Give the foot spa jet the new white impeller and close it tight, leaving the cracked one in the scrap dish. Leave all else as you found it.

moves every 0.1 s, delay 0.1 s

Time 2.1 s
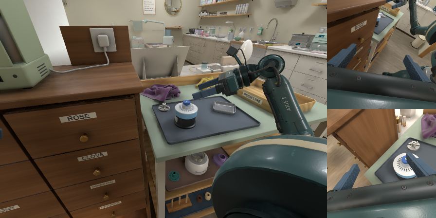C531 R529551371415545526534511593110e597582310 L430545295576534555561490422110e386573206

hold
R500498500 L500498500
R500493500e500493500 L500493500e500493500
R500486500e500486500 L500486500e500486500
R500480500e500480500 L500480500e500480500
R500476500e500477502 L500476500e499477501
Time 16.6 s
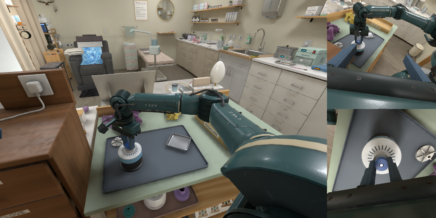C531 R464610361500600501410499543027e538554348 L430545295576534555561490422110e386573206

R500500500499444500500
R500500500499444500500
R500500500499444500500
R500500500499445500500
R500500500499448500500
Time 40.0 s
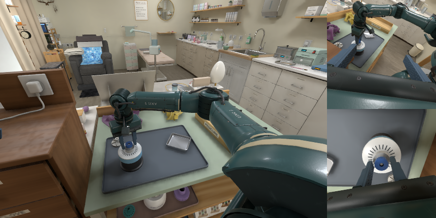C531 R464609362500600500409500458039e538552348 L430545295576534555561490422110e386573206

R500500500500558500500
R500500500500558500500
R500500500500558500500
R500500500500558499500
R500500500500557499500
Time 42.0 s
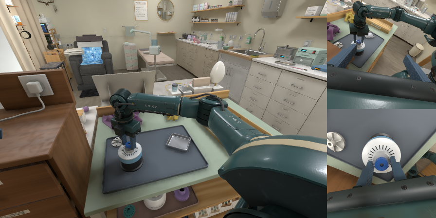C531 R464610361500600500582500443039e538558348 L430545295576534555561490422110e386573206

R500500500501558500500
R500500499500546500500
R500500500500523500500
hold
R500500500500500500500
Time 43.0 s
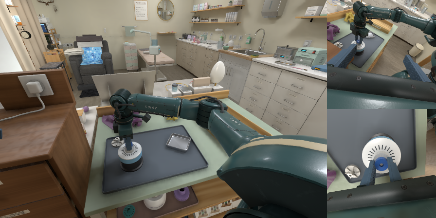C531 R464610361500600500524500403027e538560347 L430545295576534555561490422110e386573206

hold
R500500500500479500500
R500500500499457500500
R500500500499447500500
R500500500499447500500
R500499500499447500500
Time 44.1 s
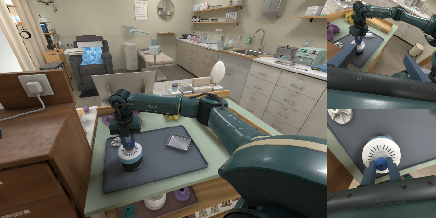C531 R464610362500600501598500521027e538557348 L430545295576534555561490422110e386573206

R500499500499447500500
R500499500499447500500
R500498500499447500500
R500498500499447500500
R500498500499447500500
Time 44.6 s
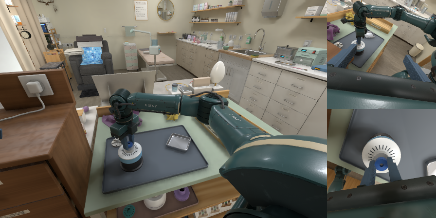C531 R464609361500600501539499592027e538556348 L430545295576534555561490422110e386573206

R500498500499447500500
R500498500499447500500e500493501
R500498500499447500500
R500498500499447500500
R501499500499446500500
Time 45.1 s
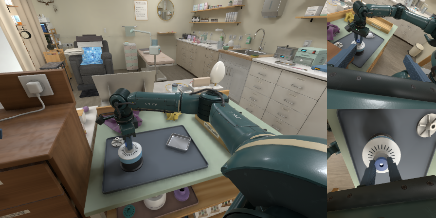C531 R464609362500600500448500585027e538554348 L430545295576534555561490422110e386573206

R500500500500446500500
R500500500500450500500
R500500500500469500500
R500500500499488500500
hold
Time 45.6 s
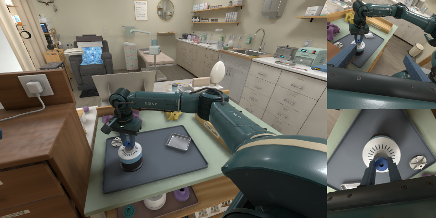C531 R464609362500600500403500526027e538553348 L430545295576534555561490422110e386573206

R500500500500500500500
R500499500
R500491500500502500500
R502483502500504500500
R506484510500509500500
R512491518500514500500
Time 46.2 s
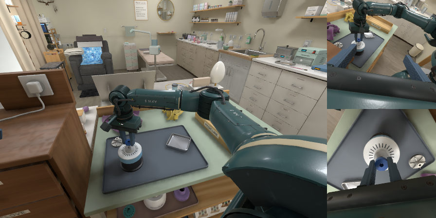C531 R464605362500600500404500528027e539552349 L430545295576534555561490422110e386573206

R515500523500518500500
R516507525500519500500
R516513525500519500500
R516516524501519500500
R515518523501519500500
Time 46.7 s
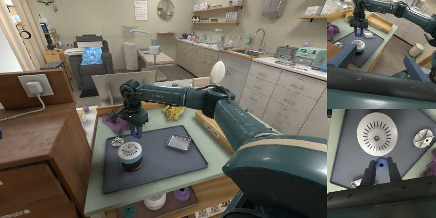C531 R471606373500600499417500555027e543552349 L430545295576534555561490422110e386573206

R514520521500519499500
R513521520500519500500
R512523519501519500500
R511525517501519500500
R510527515500519500500
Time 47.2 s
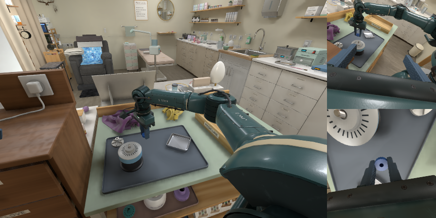C531 R478616385500600500441500580027e544555348 L430545295576534555561490422110e386573206

R508528512500519500500
R506528509501518500500
R503524505501514500500
R501519502500510500500
R500514500500505500500
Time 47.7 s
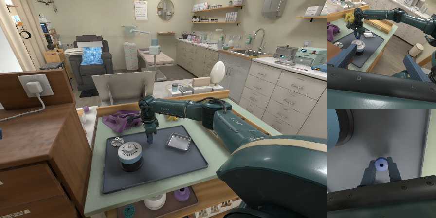C531 R482630390500600500469500595027e542561347 L430545295576534555561490422110e386573206

R500512500
R500507500
hold
hold
R500502500500500500519
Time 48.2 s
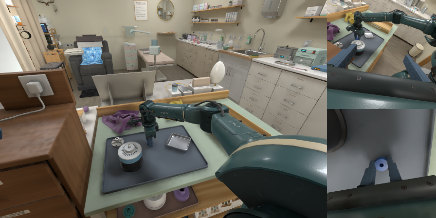C531 R482635391500600500473500596027e541563347 L430545295576534555561490422110e386573206

hold
hold
hold
R500498500
R500489500500502501500
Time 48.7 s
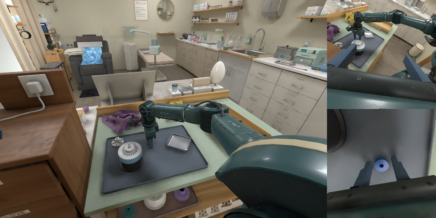C531 R482635391500600500474499596046e541563346 L430545295576534555561490422110e386573206

R499478500500505502500
R498472499501510505500
R496471498502514507500
R496472496503516508500
R494473495503517508518
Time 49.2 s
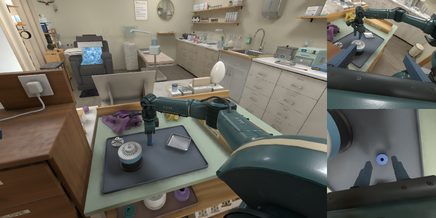C531 R481625390494600502486497599046e547559347 L430545295576534555561490421110e386573206

R492474492503517509500
R491476490503517509500
R490477487503517508500
R489479485502517508500
R488481484502517509500
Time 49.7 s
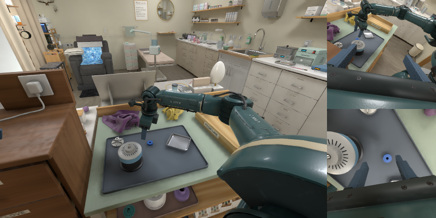C531 R477612385480597512518492598064e556556347 L430545295576534555561490421110e386573206

R488483483503518509500e509494499
R487485481503518508500
R487487480503517508500
R486490479502517509500
R486492479502517509500
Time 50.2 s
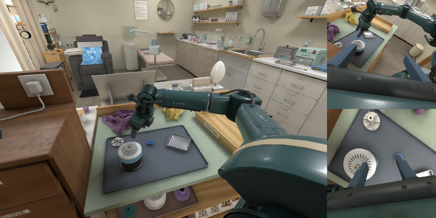C531 R471603376471593524549492587064e561553346 L430545295576534555561490421110e386573206

R485494478503517509500
R486496479503517508500
R489500482502514507500
R492502488501510505500
R496502494501506503500
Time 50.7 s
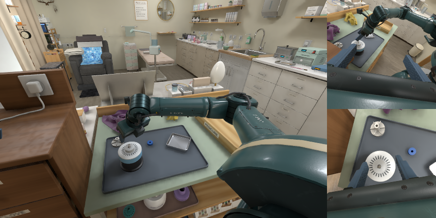C531 R464600365466586537572499569064e558556346 L430545295576534555561490421110e386573206

R498501498
hold
hold
R500511500
R500520499
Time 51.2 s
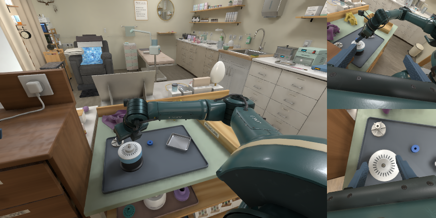C531 R463601363466585540576500565064e557557346 L430545295576534555561490422110e386573206

R500525499
R500523500
R500519500
R500514499
R500507500
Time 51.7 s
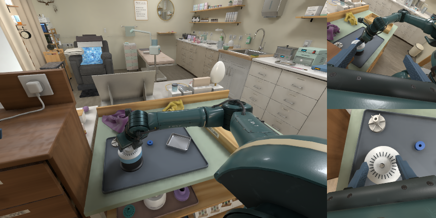C531 R463611363466585540576500565064e557561345 L430545295576534555561490422110e386573206

R500503500
hold
hold
R500500500500500500460
R500500500500500500460
R500500500500500499460
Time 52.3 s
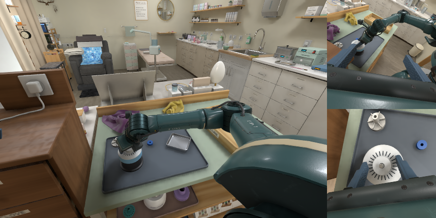C531 R463613363466585540576500565063e557562345 L430545295576534555561490422110e386573206

R500500500500500499460
R500500500500500500460
R500500500500500500490
R500499500500500500490
R500491500500500500490
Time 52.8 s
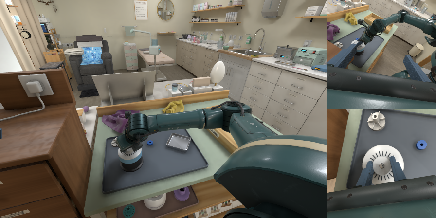C531 R463613363466585540576500565038e556562345 L430545295576534555561490422110e386573206

R500481500
R500475500e501487503
R500473500
R503470501500502500500
R507470501500503500500
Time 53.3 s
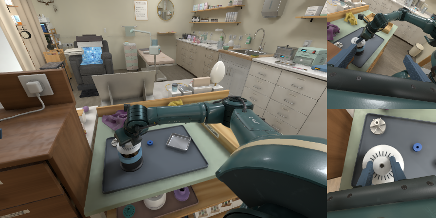C531 R463604363466585540576500565038e557558346 L430545295576534555561490422110e386573206

R518477502500505500500
R529488503500505500500
R539503505500506500500
R544518505500507500500
R543529504500508500500
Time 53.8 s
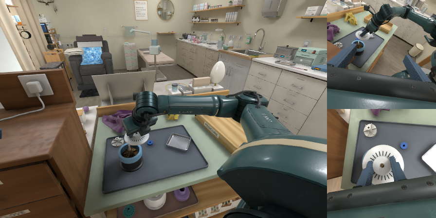C531 R474596364469585543581500559038e566553344 L430545295576534555561490421110e386573206

R540534504500507500500
R536538504500507499500
R533540503500507499500
R526543502500508500500
R521543502500507500500
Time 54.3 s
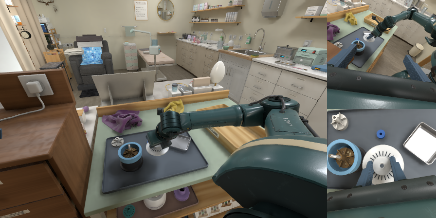C531 R494614366476585546588500547038e582553337 L430545295576534555561490422110e386573206

R512536501500505500500
R506525501500503500500
R501517500
R500512500500501500500
R500506499
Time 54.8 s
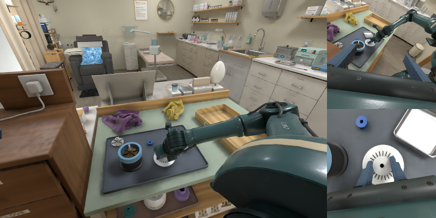C531 R500630367479585548592500540038e582557336 L430545295576534555561490422110e386573206

hold
hold
hold
R500501500500500500526
hold
hold
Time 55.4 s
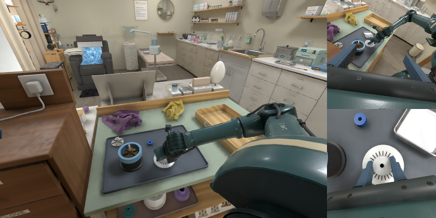C531 R500632367479585548592500540041e582558336 L430545295576534555561490422110e386573206

hold
hold
hold
R500494500
R499481500500499500500
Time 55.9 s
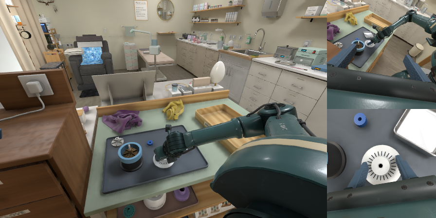C531 R500632367479585548592500540064e582558336 L430545295576534555561490422110e386573206

R496466501500497500500e505485500
R491456500500494500500
R482453498500492500486
R473456497501491500500
R463463497501491500500
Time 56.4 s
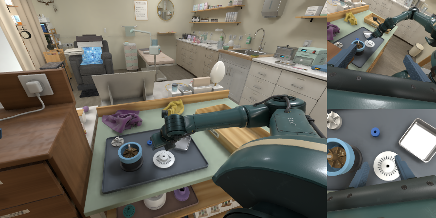C531 R495612367475585546588500548055e583552336 L430545295576534555561490422110e386573206

R456470496500491501500
R451479495500491501500
R448487495500491500500
R453494495500492500500e459504514
R463501496501494501500e469503509
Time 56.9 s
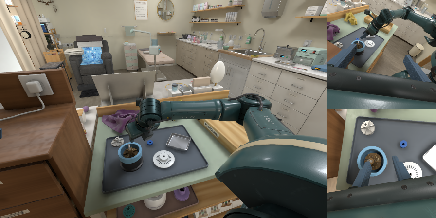C531 R471600364467585542579500562050e567555344 L430545295576534555561490422110e386573206

R477504498501496501500e481504504
R490503499
hold
hold
hold
R500512499500500500486
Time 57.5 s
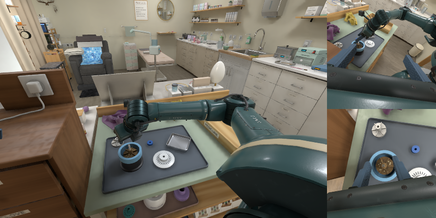C531 R463601363465584541576500565050e557557346 L430545295576534555561490422110e386573206

R500523499
R500530499
R500529500
R500525500
R500518500
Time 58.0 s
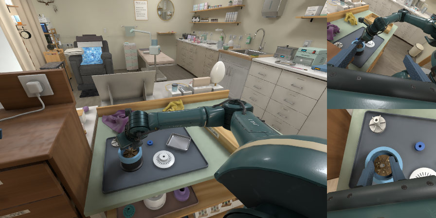C531 R463612363465584541576500565036e557561345 L430545295576534555561490422110e386573206

R500510500
hold
hold
hold
R500499500500500500464
hold
